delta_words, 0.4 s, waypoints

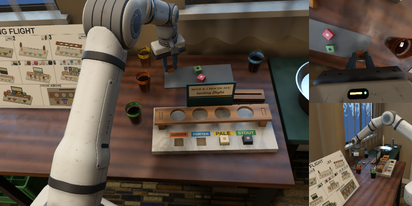R -18 729 766, 0 100 0, -94 0 -33, 25. Base. Camera 789, -8 77 63, 99 10 0

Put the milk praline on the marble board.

R left 4 up 56 near 142 cw 9 close 3 B500500500
